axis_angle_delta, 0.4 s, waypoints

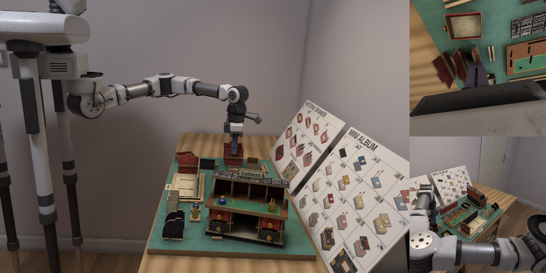R 795 -52 88, 0 -1 -100, -17 -98 1, 3. Base. Camera 480 -1208 506, 16 94 -29, 99 -16 3

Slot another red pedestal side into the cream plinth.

position: -5.7 -3.9 7.2; rotation: 0.98 -0.20 -0.01 1.8; gripper: 0.0
base: 0.0 0.0 0.0
